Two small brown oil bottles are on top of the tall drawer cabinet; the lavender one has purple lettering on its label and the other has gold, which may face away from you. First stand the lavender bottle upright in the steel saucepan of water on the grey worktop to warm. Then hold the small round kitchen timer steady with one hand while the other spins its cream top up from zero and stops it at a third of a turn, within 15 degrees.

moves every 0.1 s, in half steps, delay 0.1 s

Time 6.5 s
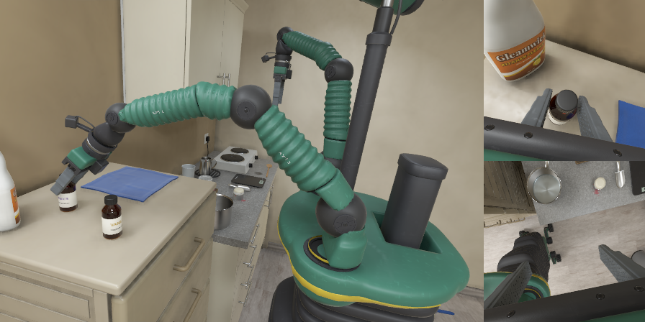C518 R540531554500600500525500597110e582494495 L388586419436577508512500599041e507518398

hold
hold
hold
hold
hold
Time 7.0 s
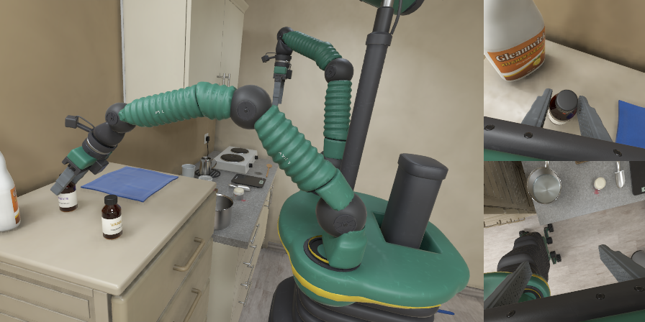C518 R540531554500600500525500597110e582494495 L388586419436577508512500599041e507518398

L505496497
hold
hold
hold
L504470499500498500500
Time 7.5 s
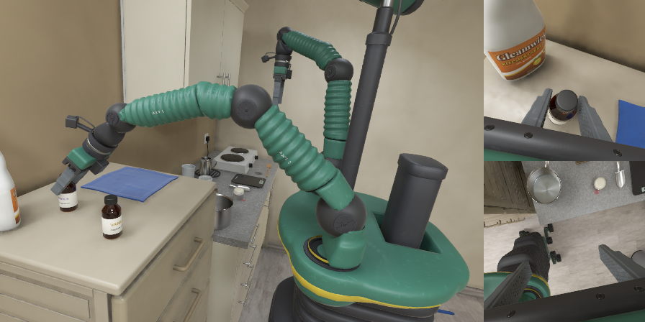C518 R540531554500600500525500597110e582494495 L388586419436577508512500599041e507518398

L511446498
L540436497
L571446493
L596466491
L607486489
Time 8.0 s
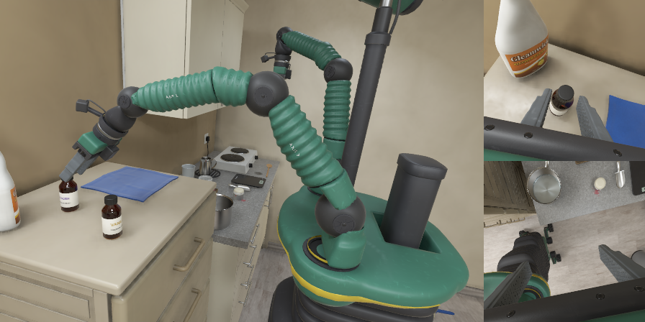C518 R540531554501600500525500597110e582494494 L397575418436576507511500599042e515510397

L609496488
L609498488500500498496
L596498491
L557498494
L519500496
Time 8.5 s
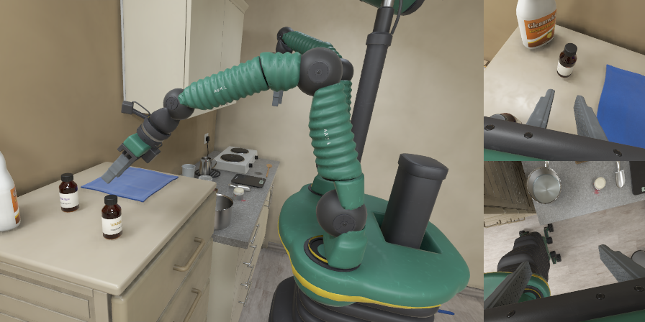C518 R540531554500600500525500597110e582494495 L423574416435576508511500599034e539497394

hold
hold
L476494499500500500540
L451490501500500500540
L425488504500500500540
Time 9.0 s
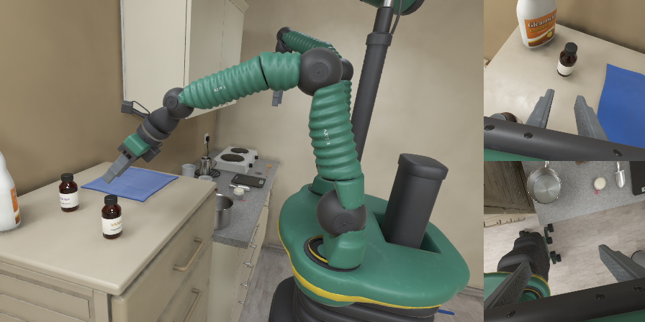C518 R540531554500600500524500597110e581494495 L420574416436576507511500599042e539497394

L407490504
L401504504
L405520505500500500494
L423544505
L444560504500500502487
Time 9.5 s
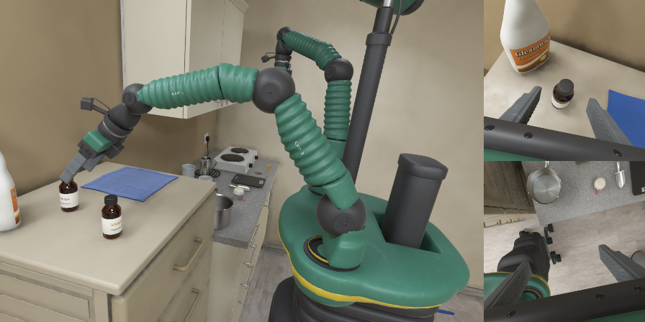C518 R540532554500600500524500597110e582494495 L397576418437578507511500599069e518508397

L463552502
L479534501
L492516500
hold
hold
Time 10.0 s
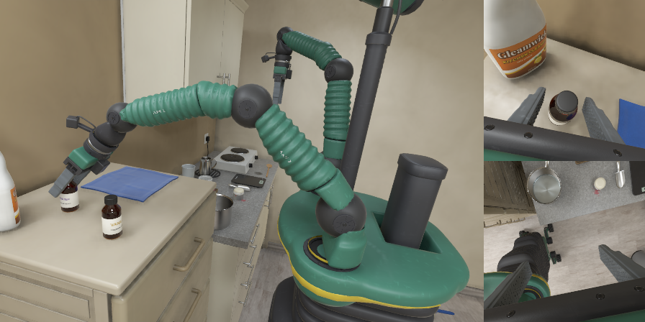C518 R540531553500600500525500597110e582494494 L389586419437577507511500599062e508517399

L503496497500500500472
hold
hold
hold
hold
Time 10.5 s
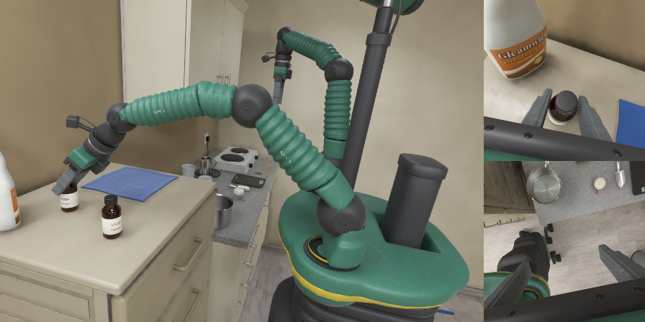C518 R540531554500600500525500597110e582494495 L389586419437577507511500599041e508517399

hold
hold
L502498498502500500490
hold
hold
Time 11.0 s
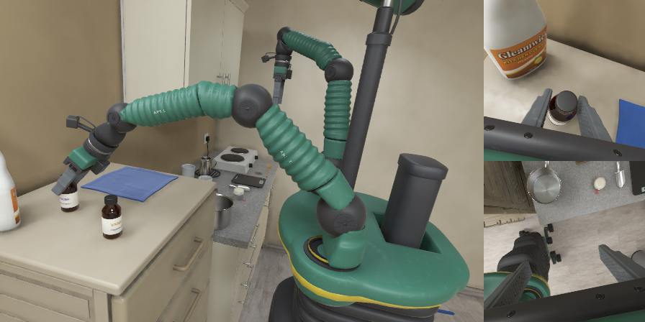C518 R540531554500600500525500597110e582494495 L389586418436577507511500599041e508517399

L502498498500500500500
hold
hold
L506472499
L515448499
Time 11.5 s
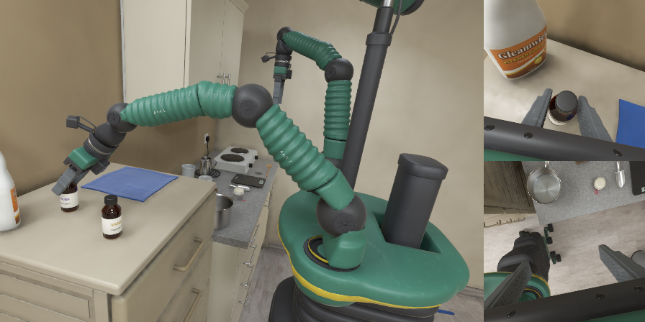C518 R540531554500600500525500597110e582494495 L389586419437577507511500599041e508517399

L540436497500500502500
L571446493
L596462491
L607480489
L609494488
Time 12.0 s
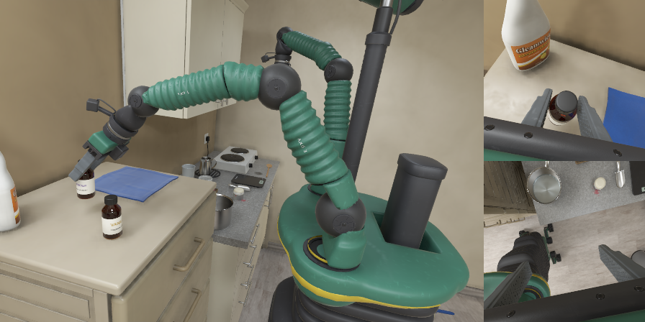C518 R540531553500600500525500597110e582494495 L404574418435576507511500599041e521506397

L607498489
L605498489
L605496489
L607496487
L609496488500500498500
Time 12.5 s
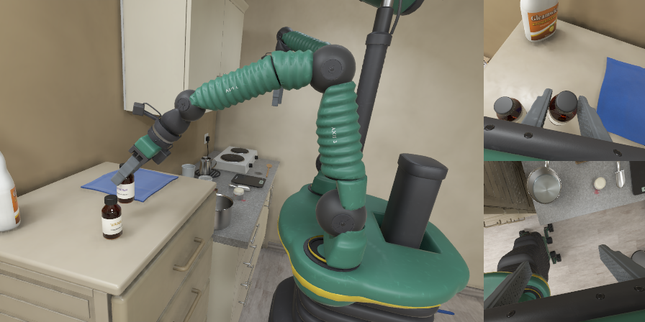C518 R540532554500600500525500597110e582494495 L431574415435576507511500599041e545495394

L607496487
L603496490
L584498492
L559498493
L530498494
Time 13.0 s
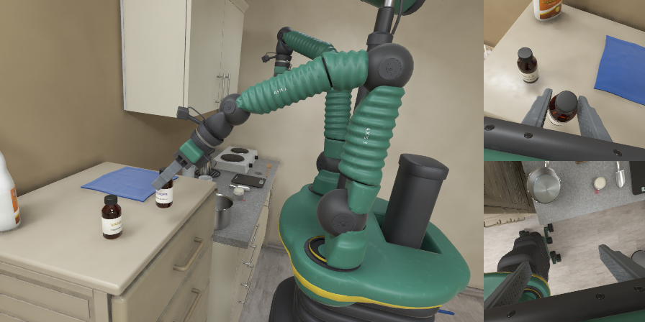C518 R540531553500600500525500597110e581494495 L456574413435576507511500599041e568493389

hold
hold
hold
hold
L505496497
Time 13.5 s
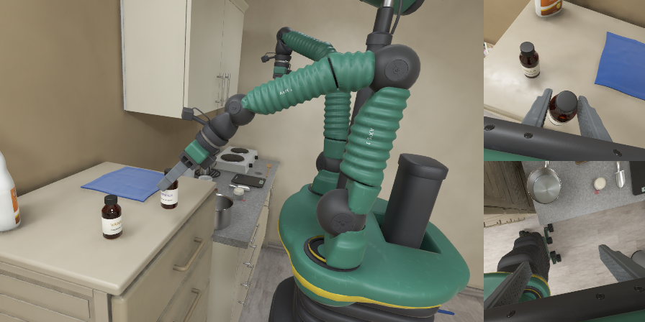C518 R540532554500600500524500597110e581494495 L457574413436577507511500599041e572493388

hold
L505496495
hold
L505496497
hold
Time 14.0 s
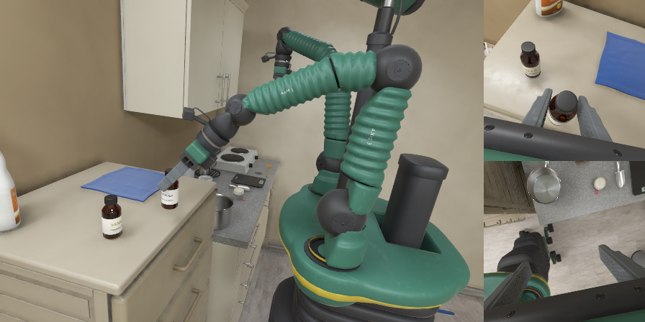C518 R540532554500600500525500597110e581494495 L458574412436577507511500599041e572493388

hold
L502496498
B500498500
B500494500
B499487500
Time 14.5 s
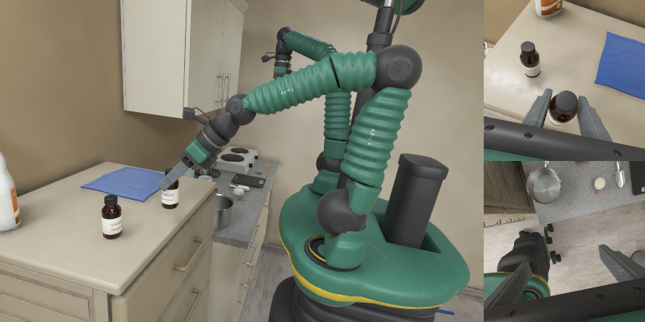C518 R540531554500600500525500597110e581494495 L458574413436577507511500599041e572493388

B498479500
B497471500
B497465500
B497459501
B497453501
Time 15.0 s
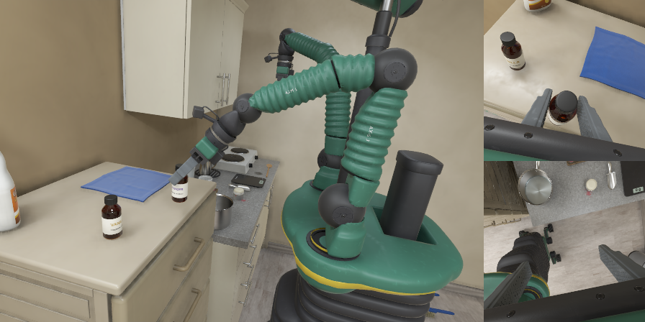C518 R545531567500600500525500597110e585494508 L463574426436577508511500599041e577493400

B496448500
B495444500
B495440501
B495436501
B495433500
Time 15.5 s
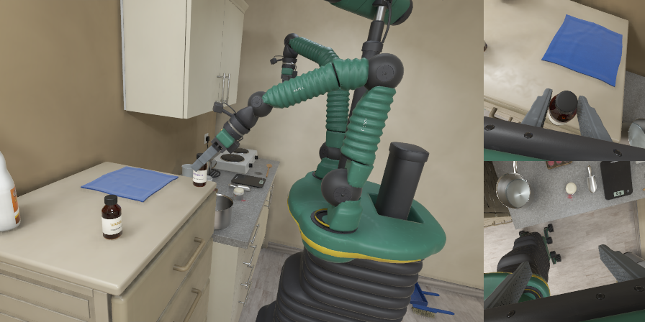C518 R554531596500600500524500597110e595494535 L472574455436577507511500599041e586493428

B494431500
B494429501
B494428501
B495429500
B495430500
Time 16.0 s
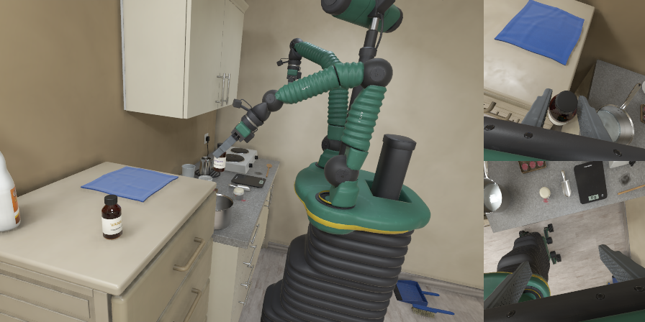C518 R568531637500600500524500597110e609494579 L486574496436577507511500599041e600493472

B494432501
B494434501
B495437500
B496441500
B496445501
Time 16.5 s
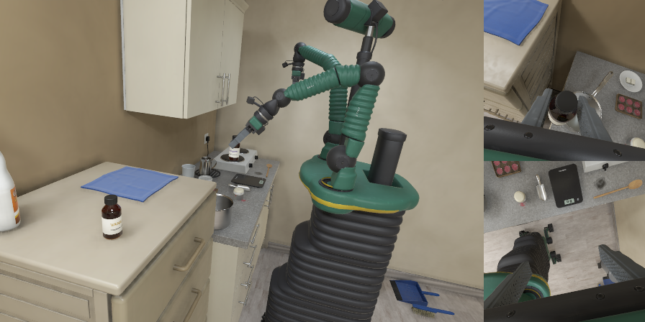C518 R578532669500600500524500597110e618494607 L497573527436576507511500599041e610493499

B496450501
B496456500
B497462500
B497468500
B498475500
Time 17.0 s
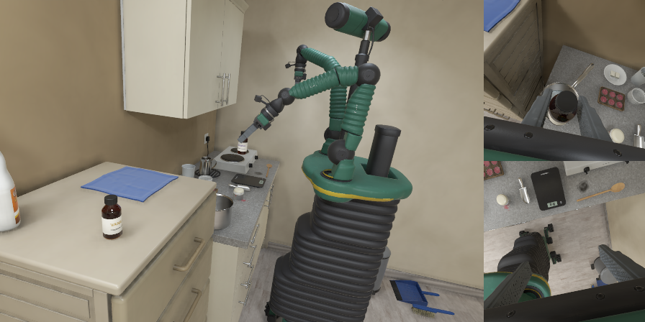C518 R586532693500600500524500597110e627494631 L505573551436576506510500599041e618493524

B499482500
B499489500
hold
hold
R501498488500502500497 L500502490
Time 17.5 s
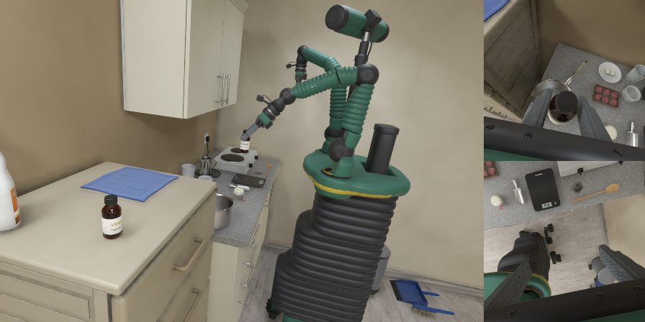C518 R588532699500600500524500597110e630494639 L507574557436577506510500599041e621493533

R495514485494508499500 L489520493500502500500
R488534481488516499492 L476544499
R479554475482524500500 L461568500500504500500
R472564469478528499487 L451584499500506500500
R469568462476530499500 L446592494500506502500
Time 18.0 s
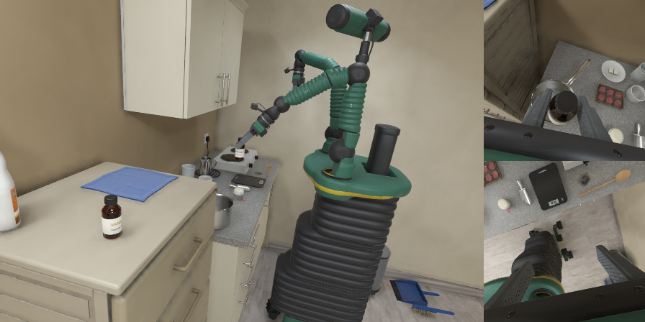C518 R584540693500600490537509593097e629494640 L500585556437577508513500599041e612493535

R469566456478532499494 L447594490500506502500
R471564455478532499500 L449592489502506500500
R471562455478532499495 L451592489502506500500
R471564457476532499500 L455594490
R470566459476532499496 L463598492500504502500
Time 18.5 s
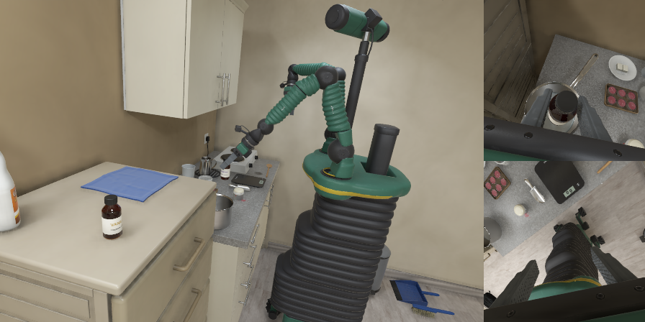C518 R575558683497595470561526575086e627494642 L486610554437577512518500598041e584498538

R470566460478532499500 L472602496500506502500
R469564462478532499500 L480604498500506502500
R470564460477532501500 L493606496500506500500
R470564460477530501500 L498606498
R470562460478530499500 L502606498
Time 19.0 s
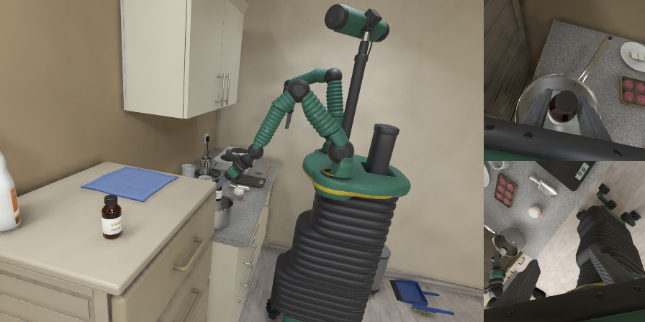C518 R566577673487587453580538547082e624495646 L480638554438577515522500597041e560514542

R469562462478532499500 L504604499
R469564462478532499500 L502592498
R471562465478532499500 L502576498
R476550472484526500500 L504552499
R484534478487518501500 L504530499500500502516
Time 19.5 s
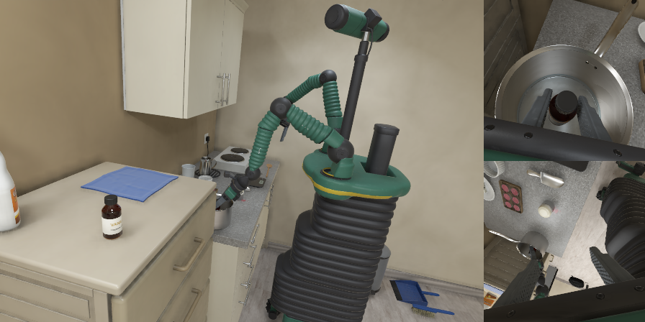C518 R557595663473576441590542513082e619499654 L480664554438577515523500597041e544536546

R493516486494510501500 L505512497
L503502497500500500500
hold
hold
hold
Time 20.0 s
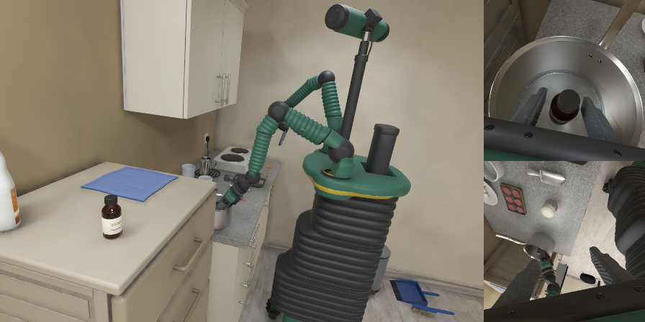C518 R556597661470574440590543508082e618499655 L480666554437577515523500597057e543538547

hold
hold
R504494499 L500496500
hold
L502498500
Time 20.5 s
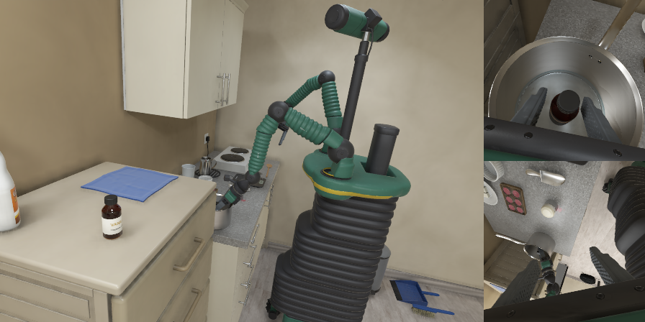C518 R556597661470574440590543508082e618499655 L480666554437577515523500597057e543538547

hold
hold
hold
R494514488494508501500 L500470498
R484532480488516499500 L500438498
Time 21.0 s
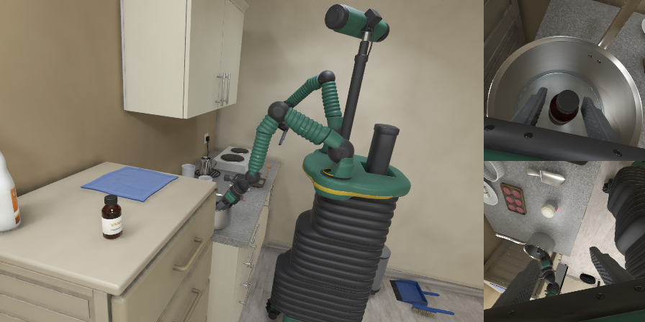C518 R555598661469573439590543505082e618499656 L480664554437577515523500597057e544536547

R476550472482524498500 L502410500
R471558467480530500500 L505396505500502498500
R469564464478532499500 L513400525495508493500
R467564466478532499500e475538556 L524416550491516484504
R466566468478532499500 L535450580486520479500
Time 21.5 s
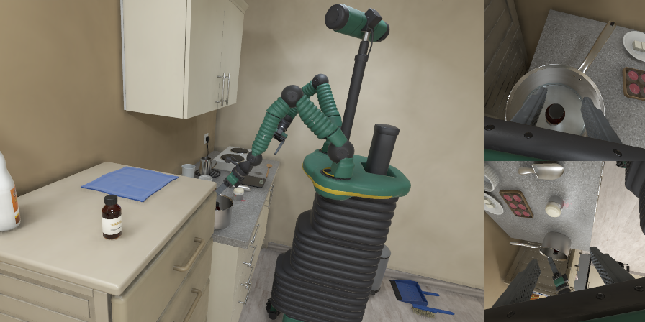C518 R547614652455562436589539475082e611507667 L482641559442580516528501596060e557517544

R466564468478534499500 L542480597485524476507
R466566468478534497500 L546500607485524474500
R466566470478534497500 L544504604485524474505
R466566468478534499500 L546504605485524474500
R466564468478534499500 L547502603485524474504
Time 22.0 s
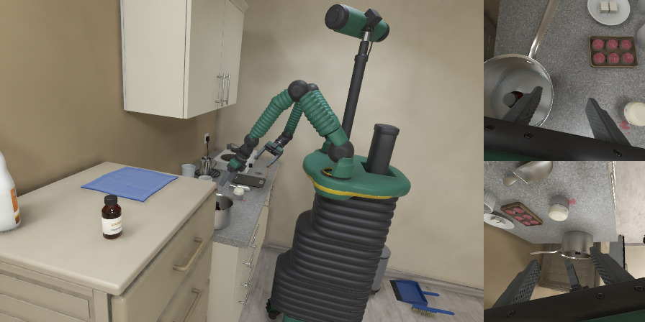C518 R539630645439551439579530447082e605519680 L492640583462592514546505588072e561515552

R466564468478532499500 L547502601487524477500
R466564468478532499500 L548504599487524477500
R466564468478534497500 L548504599485524474500
R466566468478534497500 L548504599485524474500
R466566470478534499500 L544516596487524475500
